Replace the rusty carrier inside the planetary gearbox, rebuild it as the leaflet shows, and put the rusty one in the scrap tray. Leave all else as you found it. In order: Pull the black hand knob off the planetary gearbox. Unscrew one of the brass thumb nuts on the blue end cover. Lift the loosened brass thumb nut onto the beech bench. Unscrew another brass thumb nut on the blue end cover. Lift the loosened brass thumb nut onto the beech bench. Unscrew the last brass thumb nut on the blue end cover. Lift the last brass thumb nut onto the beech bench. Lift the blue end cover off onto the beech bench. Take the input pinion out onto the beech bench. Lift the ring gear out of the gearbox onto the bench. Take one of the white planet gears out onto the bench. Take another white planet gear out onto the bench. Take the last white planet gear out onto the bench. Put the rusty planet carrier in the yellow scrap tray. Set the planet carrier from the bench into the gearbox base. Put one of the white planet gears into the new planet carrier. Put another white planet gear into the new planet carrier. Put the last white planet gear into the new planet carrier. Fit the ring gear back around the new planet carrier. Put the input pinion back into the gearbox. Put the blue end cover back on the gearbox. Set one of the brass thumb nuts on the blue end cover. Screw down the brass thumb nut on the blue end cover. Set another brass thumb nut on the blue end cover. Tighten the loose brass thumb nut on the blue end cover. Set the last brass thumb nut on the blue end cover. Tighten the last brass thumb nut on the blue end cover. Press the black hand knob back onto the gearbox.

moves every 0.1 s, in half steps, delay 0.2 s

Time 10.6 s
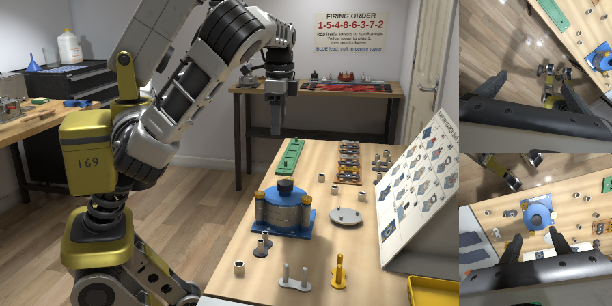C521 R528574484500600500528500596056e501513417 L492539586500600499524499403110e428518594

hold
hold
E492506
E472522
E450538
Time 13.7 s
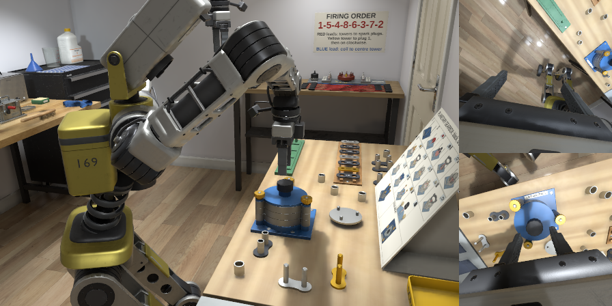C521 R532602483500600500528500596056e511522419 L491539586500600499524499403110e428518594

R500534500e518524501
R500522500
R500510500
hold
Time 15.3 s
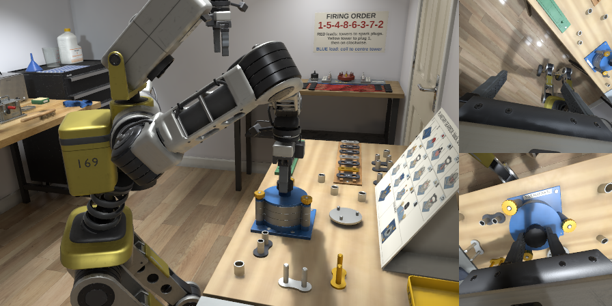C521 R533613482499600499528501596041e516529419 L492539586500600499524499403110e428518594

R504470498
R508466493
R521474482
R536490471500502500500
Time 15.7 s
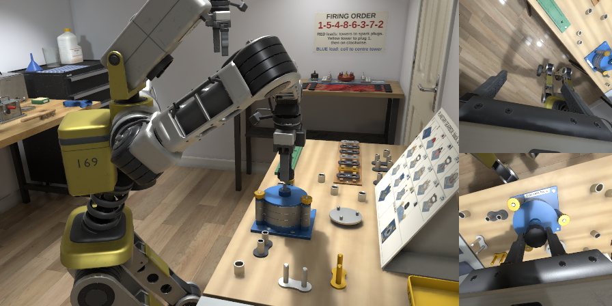C521 R533604482500600500528500596041e514527417 L492539586500600499524499403110e428518594

R549508460500504500500
R559520453
R568530447500502500500e513542467
R572540440e516548469
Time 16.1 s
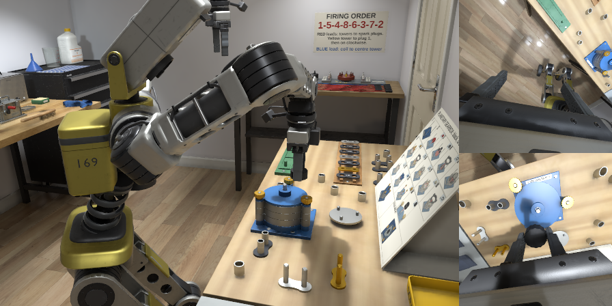C521 R542603475500600500529500596041e514528412 L491539586500600499524499403110e428518594

R572548440500502500500e518558471
R568556445500504498500e518556477
R560566451
R551572460500502498500
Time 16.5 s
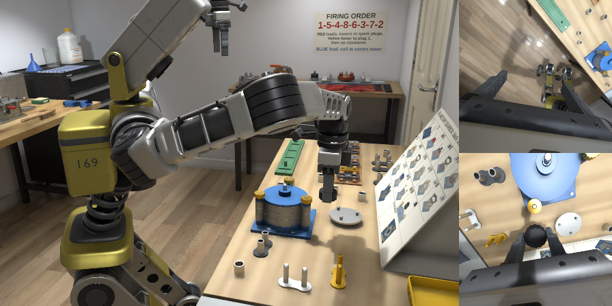C521 R557612462499600500531500595041e517539405 L491539586500600499524499403110e428518594

R536574471500502500500e516552497
R523572482500502500500e514550499
R511560491e510536503
R504546498
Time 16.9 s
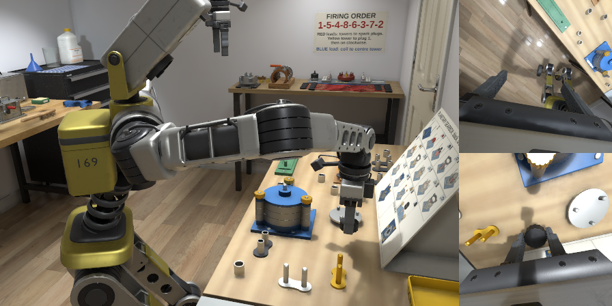C521 R567628454499600500533500595041e521550403 L491539586500600499524499403110e428518594

R502530500
R500518500
R500508500
hold
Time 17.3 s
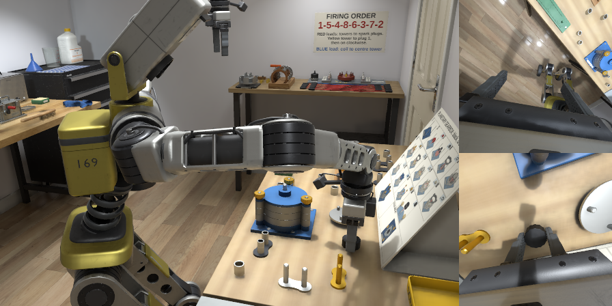C521 R568637453500600500533500594041e523556404 L491539586500600499524499403110e428518594

hold
hold
R500502500500500500513
hold
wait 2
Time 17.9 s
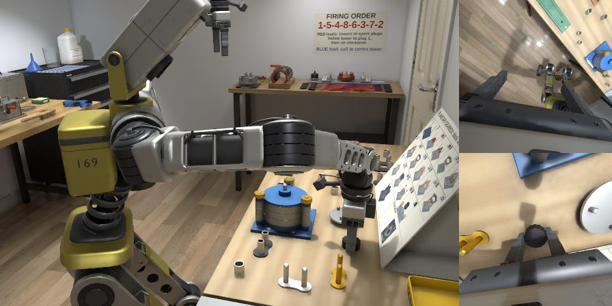C521 R568638453500600500533500594041e523557404 L491539586500600499524499403110e428518594

R500490500
R500476500
R500466502500504500500
R498464502500512500500
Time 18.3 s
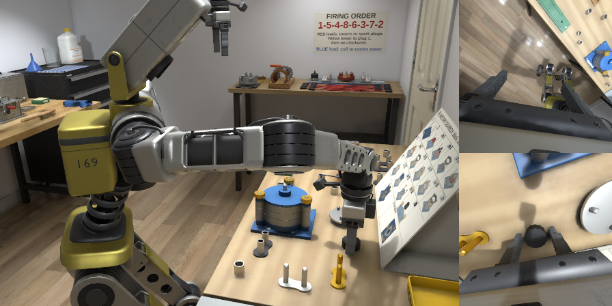C521 R568638453500600500533500594054e523557404 L491539586500600499524499403110e428518594

R496462504500526500500
R496456506500540500500
R493454511500556500500
R489452515500572500500e492466507
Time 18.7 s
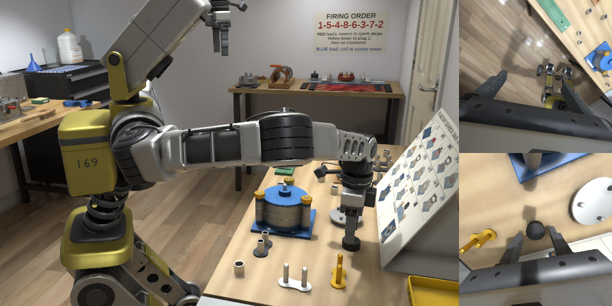C521 R568630454500600500543500590054e522553403 L491539586500600499524499403110e428518594

R486452521500584500500e493462513
R482456525500590500500e493464515
R478460530500590502500e493466517
R477464536500590500500e496470520
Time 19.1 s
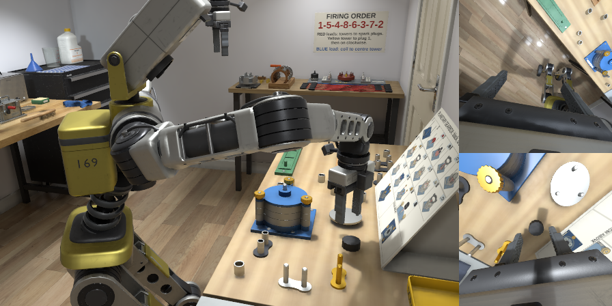C521 R566619457500600500582500557054e520546404 L491539586500600499524499403110e428518594

R475468540500592500500e499482516
R469472543500592500500e499484518
R469476545500592500500e498476526
R468480549500592500500e497470536
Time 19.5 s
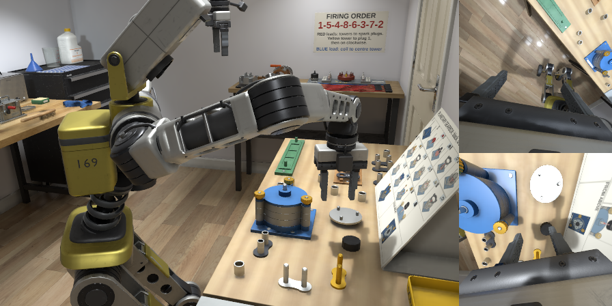C521 R561611465500600500600500491054e519540408 L491539586500600499524499403110e428518594

R466484549500592500500e493468537
R466488549500592500500e493468539
R468492549502592500500e491470541
R468494549500592500500e497484536
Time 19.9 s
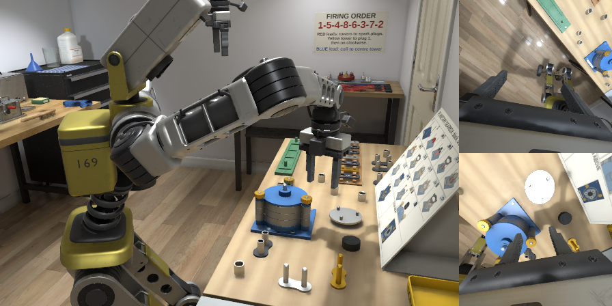C521 R553606475500600500570499429054e518534415 L491539586500600499524499403110e428518594

R466496549500590502500e499488536
R468496547500590502500
R471498542500592500500
R475504538500592500500e491484537
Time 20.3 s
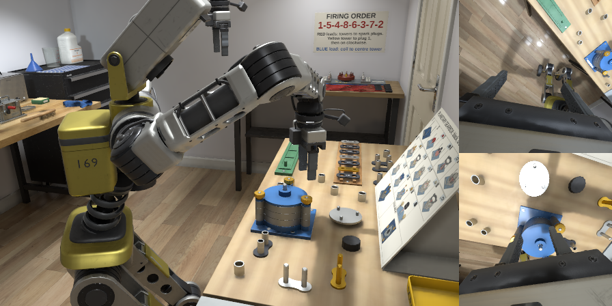C521 R546605486500600500509500400054e517529424 L491539586500600499524499403110e428518594

R479508534500584500500e496494528
R480512528500574500500e496496526
R484514521500560500500
R489518515500544500500
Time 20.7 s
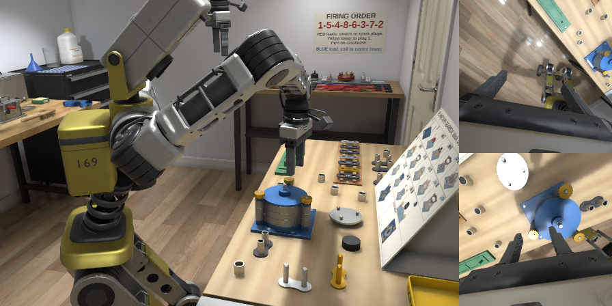C521 R540605495500600500444500417054e515525432 L491539586500600499524499403110e428518594

R495526510500526500500e511514509
R498536504500512500500e518526501
R498538502
R498532500
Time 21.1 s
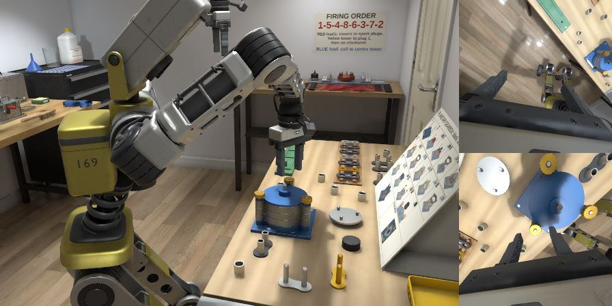C521 R537610499500600499419500441054e515526437 L491539586500600499524499403110e428518594

R500520500
hold
hold
hold
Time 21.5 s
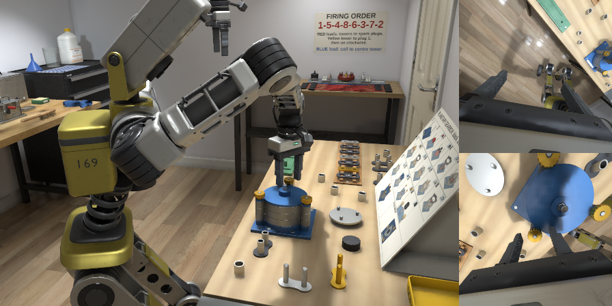C521 R537617499500600500418500442054e518529437 L491539586500600499524499403110e428518594

R500500500500500500460
R500500500500500500460
R500500500500500500460
R500500498500500500490
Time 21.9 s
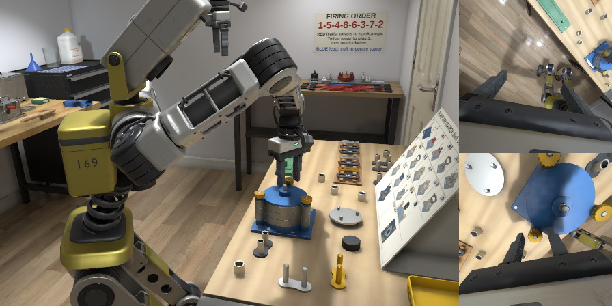C521 R537617499500600500418500442031e518529437 L491539586500600499524499403110e428518594

R500500498500474500490
R502500498500428500490
R502500498500396500500
R502500498500386500500
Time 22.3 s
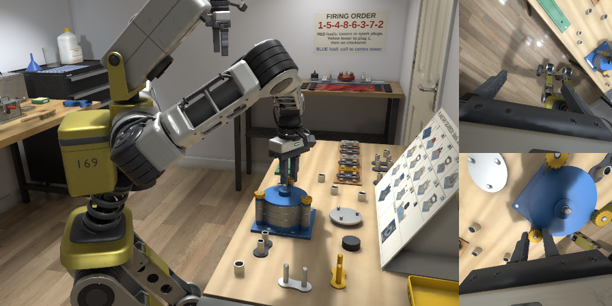C521 R537617499500600500428500431027e518530437 L491539586500600499524499403110e428518594

R502500498500386500500
R502500498500386500500
R502500498500386500500e511520487
R502500498500386500500
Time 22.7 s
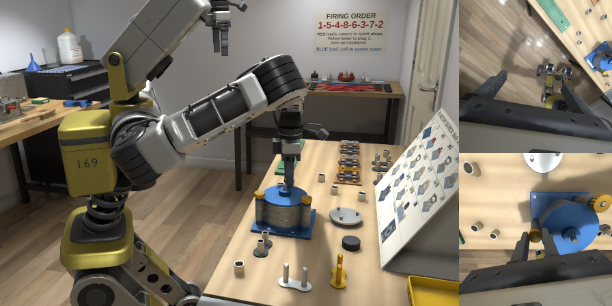C521 R537617499500600500506500400027e522536433 L491539586500600499524499403110e428518594

R502500498500384500500
R502500500500384500500
R502500500500386500500
R502500500500386500500e506516494
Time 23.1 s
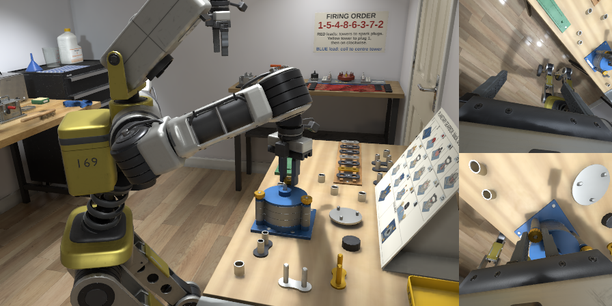C521 R537617499500600500581500441027e524541431 L491539586500600499524499403110e428518594

R502500500500386500500
R502500500500386500500
R502500500500386500500
R500500500500386500500e504514496
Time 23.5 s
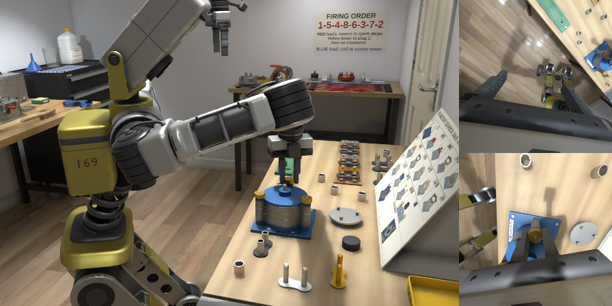C521 R537617499500600500597500523027e526545429 L491539586500600499524499403110e428518594

R500500500500384500500
R500500500500384500500
R500500498500386500500
R500500498500386500500e502508498
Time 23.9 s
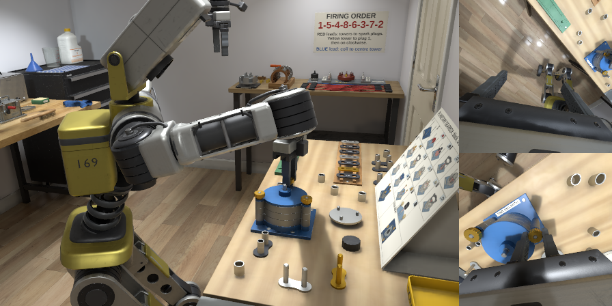C521 R538616499500600500544500590027e527549428 L491539586500600499524499403110e428518594

R500500498500384500500
R500500498500384500500
R500500498500386500500
R500500498500386500500
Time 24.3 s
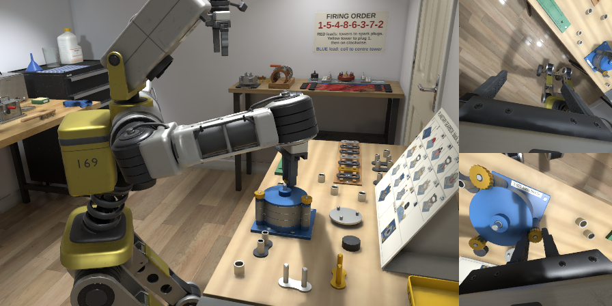C521 R538616499500600500470500595027e528552428 L491539586500600499524499403110e428518594

R500500498500412500500
R500500496500458500500
hold
hold
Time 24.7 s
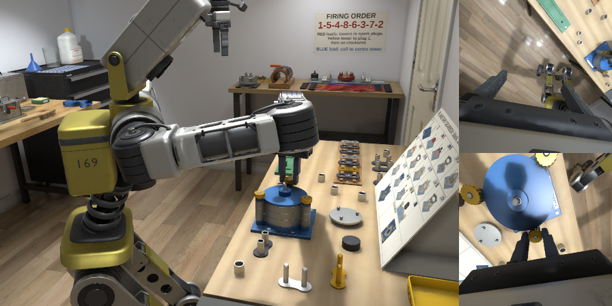C521 R538616499500600500409500542027e528556427 L491539586500600499524499403110e428518594

R500500496500500500510
Re498490500
R500500498
hold
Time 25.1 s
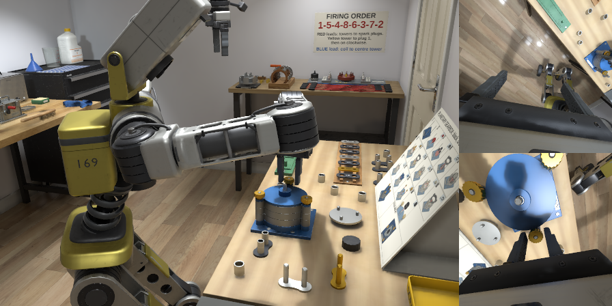C521 R538617498500600500409500541037e528556427 L491539586500600499524499403110e428518594

R500500502500508500500
R500500500500550500500
R500500500500592500500
R500500500500610500500
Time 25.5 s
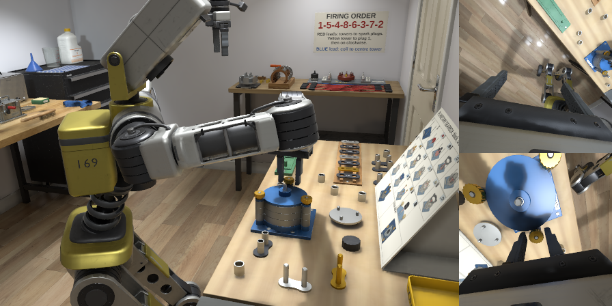C521 R538616498500600500410500543037e528555427 L491539586500600499524499403110e428518594

R500500500500614500500
R500500500500616500500e496482504
R500500500500614502500
R500500500500614500500
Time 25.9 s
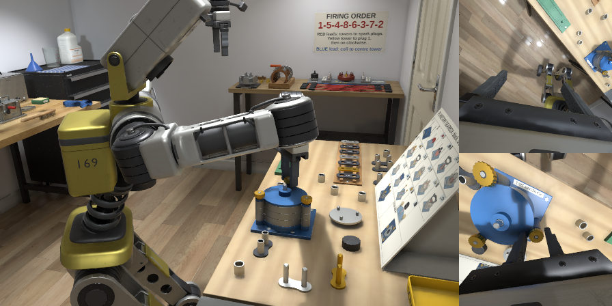C521 R538616498500600500476500597037e528553427 L491539586500600499524499403110e428518594

R500500500500616500500
R500500500500616500500e494480504
R500500500500614500500
R500498500500614500500
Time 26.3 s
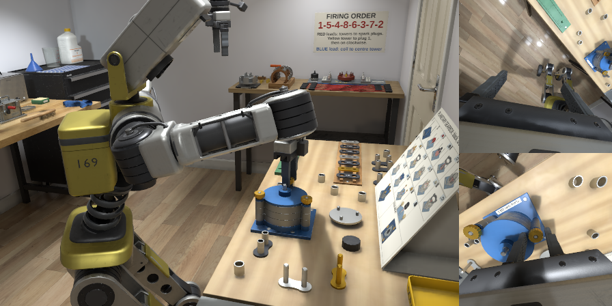C521 R538617498500600500559500580037e527550428 L491539586500600499524499403110e428518594

R500500500500614500500
R500500500500614500500e494480506
R500500502500614500500
R500500500500616500500
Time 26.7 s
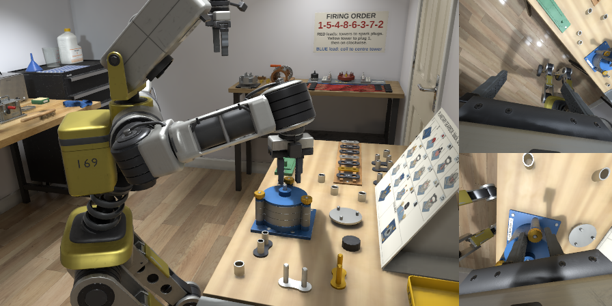C521 R538617498500600500600500506037e526546429 L491539586500600499524499403110e428518594

R500500500500616500500e490478507
R500498500500614500500
R500500500500614500500
R500500500500614500500
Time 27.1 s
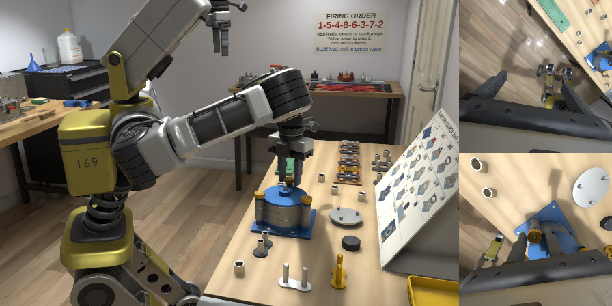C521 R538616499500600500569500427037e524541431 L491539586500600499524499403110e428518594

R500500500500614500500e487472513
R500500500500614500500
R500500500500614500500
R500500500498614500500
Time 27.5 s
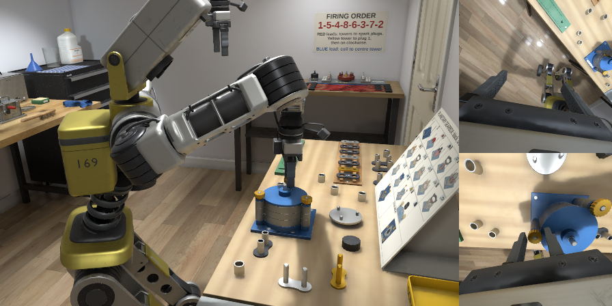C521 R538616498500600500488500401037e522536433 L491539586500600499524499403110e428518594

R500500500498606500500
R500500500500566500500
R500500500500524500500
R500500500500504500500
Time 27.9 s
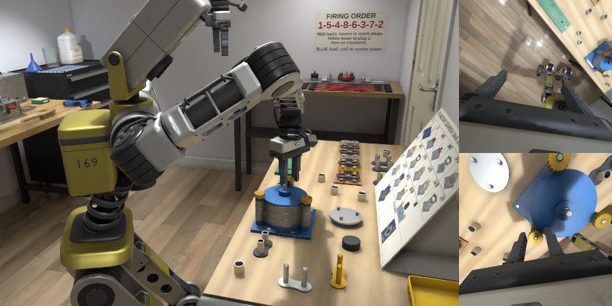C521 R538616499500600500421500439037e519531436 L491539586500600499524499403110e428518594

hold
R500500500500498500463
hold
hold
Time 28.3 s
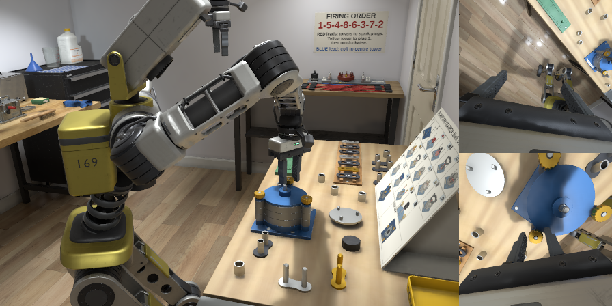C521 R538616499500600500418500443037e518530437 L491539586500600499524499403110e428518594

R500500500
R500500500500492500500
R500500500500452500500
R500500500500408500500
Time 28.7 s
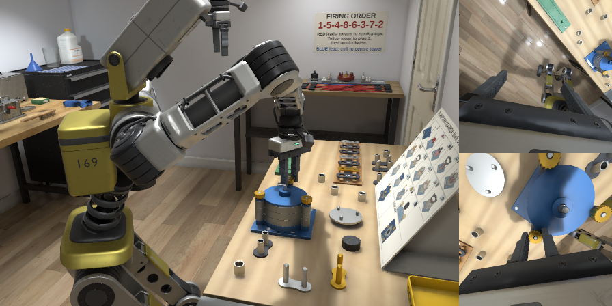C521 R538616498500600500419500442027e518530437 L491539586500600499524499403110e428518594

R500500500500390500500e513522485
R500500500500386500500
R500500500500384500500
R500500498500386500500
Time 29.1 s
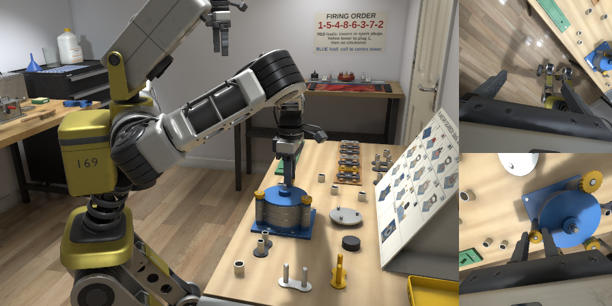C521 R538616499500600500473500404027e521534434 L491539586500600499524499403110e428518594

R500500498500386502500
R500500498500384502500e509520489
R500500498500386500500
R500500496500386500500
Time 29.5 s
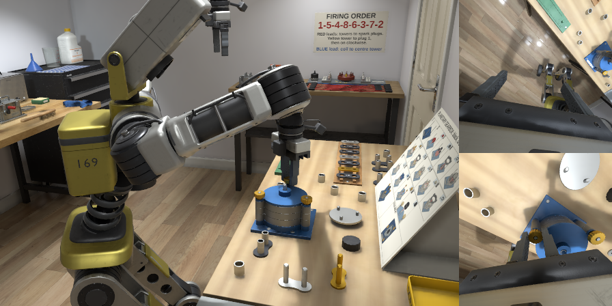C521 R538616499500600500557500418027e524540431 L491539586500600499524499403110e428518594

R500500496500386500500
R500500496500386500500
R502500496500386500500e504514494
R502500496500384500500
